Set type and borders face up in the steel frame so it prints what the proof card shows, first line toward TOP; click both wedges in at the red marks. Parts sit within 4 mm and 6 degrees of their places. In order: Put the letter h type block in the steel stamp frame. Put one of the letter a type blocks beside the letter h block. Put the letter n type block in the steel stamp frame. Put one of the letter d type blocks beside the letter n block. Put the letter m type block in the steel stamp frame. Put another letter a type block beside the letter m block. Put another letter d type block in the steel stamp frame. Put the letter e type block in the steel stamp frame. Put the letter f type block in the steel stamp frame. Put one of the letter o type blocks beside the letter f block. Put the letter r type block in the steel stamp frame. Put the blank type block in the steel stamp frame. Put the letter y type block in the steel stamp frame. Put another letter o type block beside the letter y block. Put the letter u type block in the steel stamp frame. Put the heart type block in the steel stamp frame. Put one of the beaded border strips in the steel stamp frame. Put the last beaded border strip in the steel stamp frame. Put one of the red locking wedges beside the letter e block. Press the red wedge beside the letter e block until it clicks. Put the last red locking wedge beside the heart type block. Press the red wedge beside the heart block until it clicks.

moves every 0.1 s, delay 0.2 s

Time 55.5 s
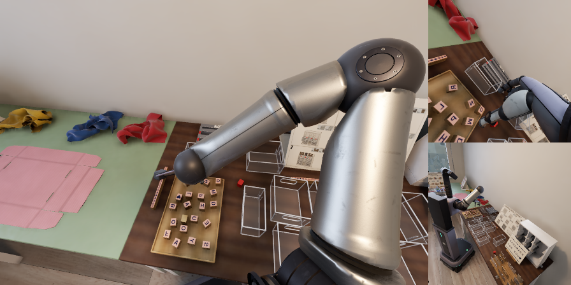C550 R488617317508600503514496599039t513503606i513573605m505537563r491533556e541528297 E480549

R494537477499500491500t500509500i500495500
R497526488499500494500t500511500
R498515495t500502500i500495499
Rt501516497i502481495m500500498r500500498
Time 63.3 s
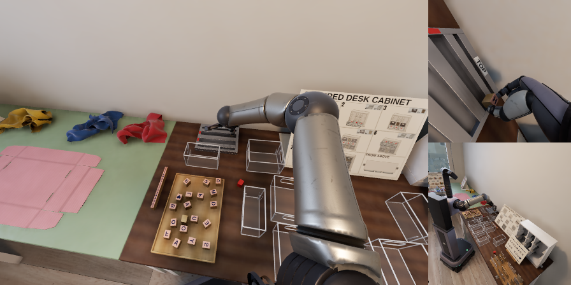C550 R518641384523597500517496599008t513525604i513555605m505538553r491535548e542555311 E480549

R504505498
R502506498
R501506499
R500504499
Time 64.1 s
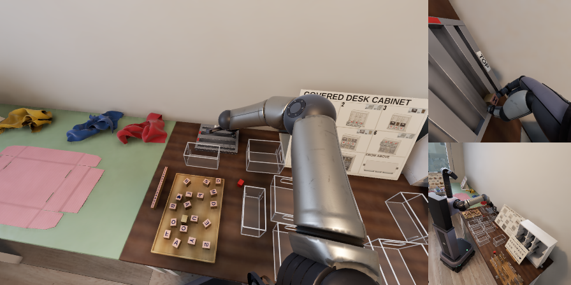C550 R520644383523597500518496598008t513525604i513555605m505538553r491535548e542557311 E480549

R500499499t500504499i500495499
R500498499t500499500i500501500r500499500
R500496499t500498500i500502500r500499501e504501500
R500489499t500497500i500503500
R499479499500500501500t500496500i500504500
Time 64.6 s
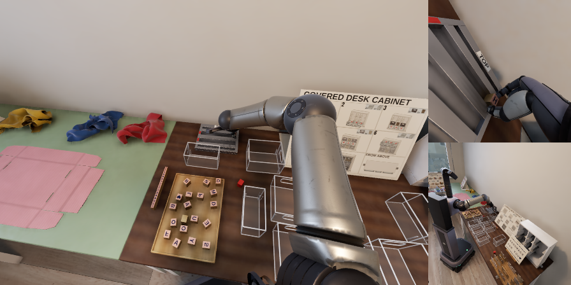C550 R520644383523597500518496598010t512524604i513556605m505538553r491536547e542557311 E480549

R498463496500501501500
R495450491500502502500t500496500i500502500m500499504r500499503
R488446480500506502500m500499506r500499505
R481451466500511502500m500499506
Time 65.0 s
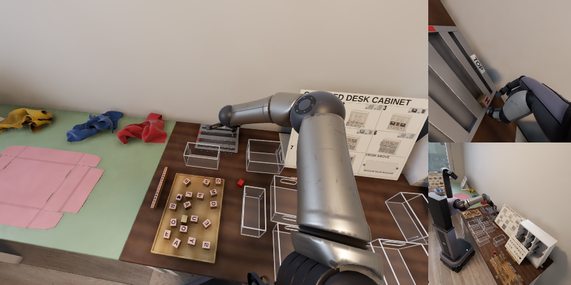C550 R520638383522597499519496598016t512520604i513560605m505538553r491535548e544555310 E480549

R471467450501517503500m500500505r500499505
R464481439501521503500m500500504
R461492431502524504500m500500502
R459497428502525504500m500500501
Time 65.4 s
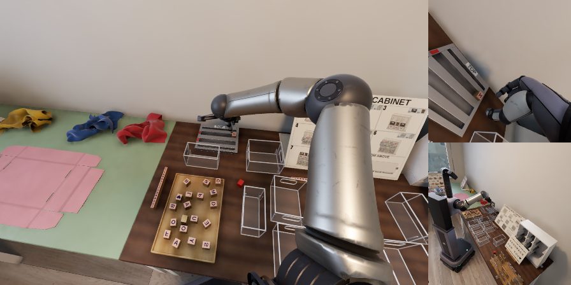C550 R513624373519598498530496595017t512518604i513561605m505536560r491534554e546544306 E480549

R459499427502525504500m500500501
R459500426502525504500
R459500426502525504500
R458500426503525504500
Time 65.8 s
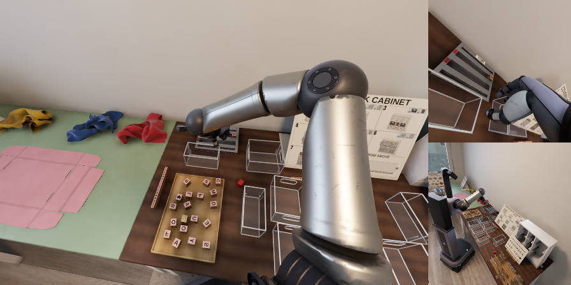C550 R500622351513599496554496584017t512518604i513561605m505536562r491533555e539538304 E480549

R458501426503526503500
R458501426503525503500
R460501428503524503500
R463503433503522503500
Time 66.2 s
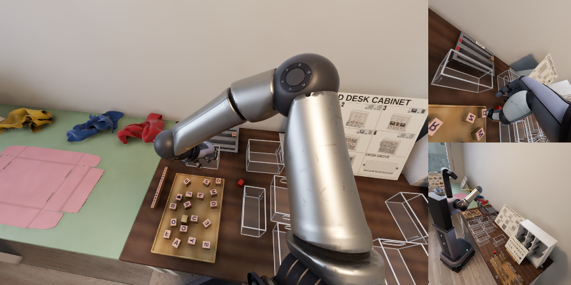C550 R487622328508600497575496566017t512518604i513561605m505536562r491533555e527535303 E480549

R470510445503519502500
R477519459502514502500
R486532476502509501500
R493540488
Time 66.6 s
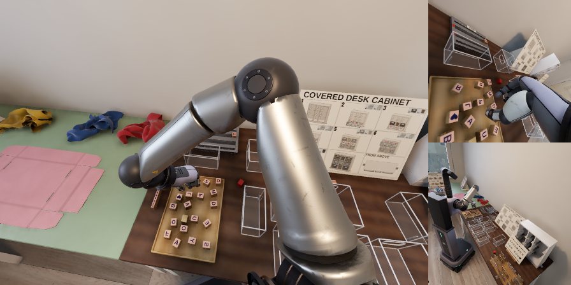C550 R476624309505600500588496547017t512518604i513561605m505536562r491533555e513535300 E480549

R498538495501502501500
R499529498501500501500
R500517499
R500508499
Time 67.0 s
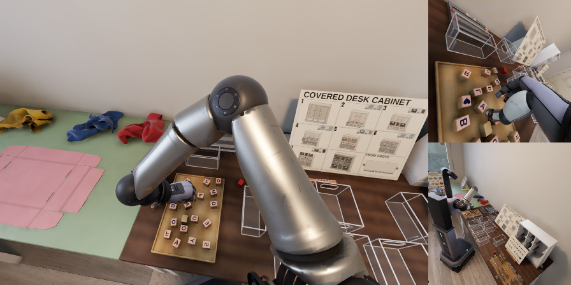C550 R474635304504600501591496541017t512518604i513561605m505536562r491533555e505542301 E480549

hold
hold
hold
hold
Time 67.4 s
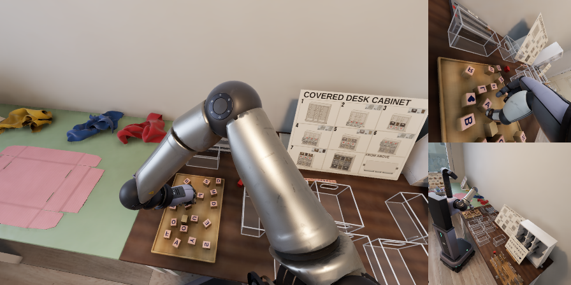C550 R474638304503600502591496542017t512518604i513561605m505536562r491533555e503544301 E480549

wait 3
R500500500
hold
hold
R500504500
R501508499
R501513499
R500516499500499500500
R500515499
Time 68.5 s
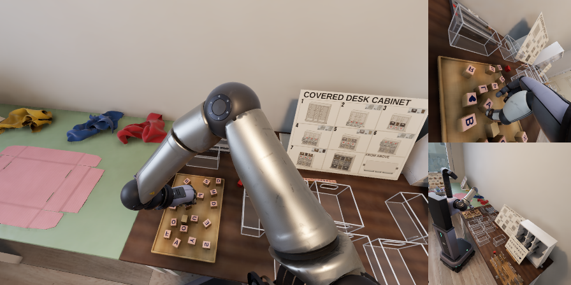C550 R474640304503600502591496542017t512518604i513561605m505536562r491533555e503545302 E480549

R500512499
R500507499
hold
hold
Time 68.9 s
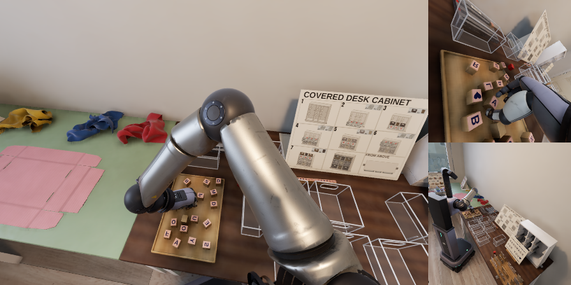C550 R474645304503600501590496542017t512518604i513561605m505536562r491533555e501548302 E480549

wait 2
Rt500505500i500495500
hold
Rt500505500i500494500
Rt500505500i500494500
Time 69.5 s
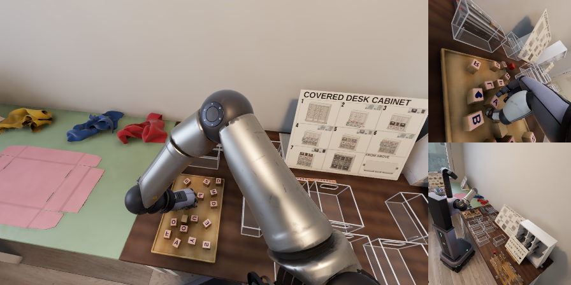C550 R474645304503600501590497542017t512519604i513560605m505536562r491533555e501549302 E480549

Ri500494500
Rt500502499i500497499
Rt501506498i501493497m500500498r500501499
Rt501511497i502489496m500500497r500500497
